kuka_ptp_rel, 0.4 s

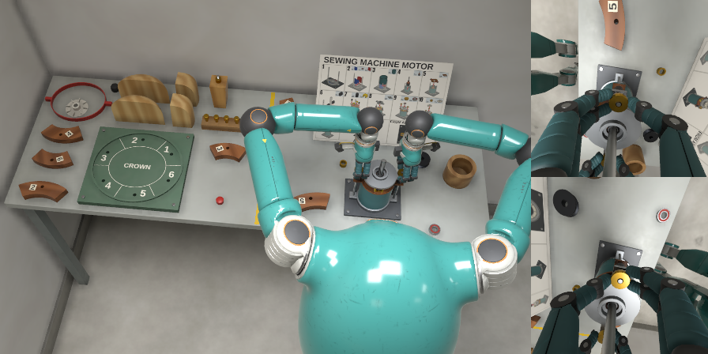R joints 99 50 -72 111 94 -89 -114, 417 -71 179, 0 0 -100, -96 -29 0, 19, tips 0 -19 145, 12 17 146, -12 17 147. L joints 104 49 -78 110 -84 85 90, 415 58 178, 0 0 -100, 99 12 0, 19, tips 0 19 145, 12 -17 146, -12 -17 146. Torso joints 459. Base. Camera -562 209 1668, 52 7 -85, 12 -99 -1

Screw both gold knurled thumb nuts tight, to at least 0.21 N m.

R: PTP_REL {A1 1.01, A2 0.54, A3 -1.46, A4 0.27, A5 0.48, A6 1.11, A7 47.88}
R: GRIP(4.1)
R: SET_thumb({thumb_x 0.0, thumb_y 2.0, thumb_z -0.2})
R: SET_index({index_x 0.0, index_y -1.5, index_z 0.0})
R: SET_middle({middle_x 0.0, middle_y -2.2, middle_z -0.6})
L: PTP_REL {A1 -0.79, A2 -0.33, A3 0.96, A4 0.06, A5 -0.63, A6 0.64, A7 -47.72}
L: GRIP(4.4)
